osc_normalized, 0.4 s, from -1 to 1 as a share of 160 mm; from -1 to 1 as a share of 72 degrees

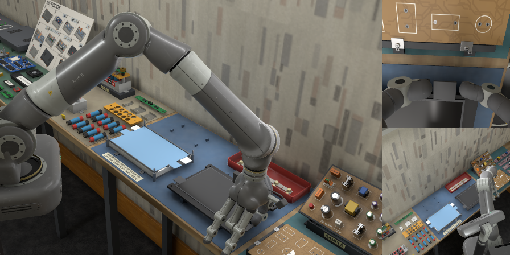R 641 -189 29, 0 0 -100, -89 -46 0, 33, tips 0 -30 158, 30 119 162, 0 27 160, -30 123 158. Base. Camera 222 -1080 899, 23 83 -50, 97 -25 3

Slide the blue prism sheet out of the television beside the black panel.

[0.001, 0.000, 0.015, 0.000, 0.000, 0.000, 0.57, 0.000, 0.000, 0.000, 0.000, -0.003, 0.006, 0.000, 0.000, 0.000, 0.000, 0.006, -0.001, 0.000, 0.000, 0.000]
